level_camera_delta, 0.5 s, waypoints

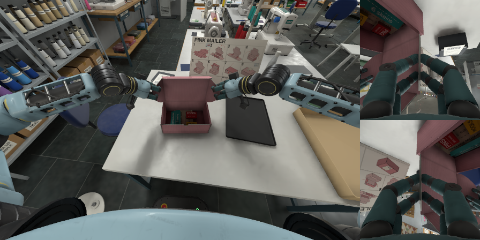R 162 352 430, -46 66 59, -78 2 -63, 0, tips 19 -5 130, 19 7 130, -19 7 130, -19 -5 130. L -108 352 427, 45 66 60, -79 -2 61, 0, tips 19 5 130, 19 -7 130, -19 -7 130, -19 5 131. Base. Head 3 53. Camera 1331, 0 80 60, 100 0 0

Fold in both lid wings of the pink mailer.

R474502490503566503500t500527482i500462467m500461466r500534472 L527502490504434497500t500474482i500539468m500539467r500462467 B500500500 E500499
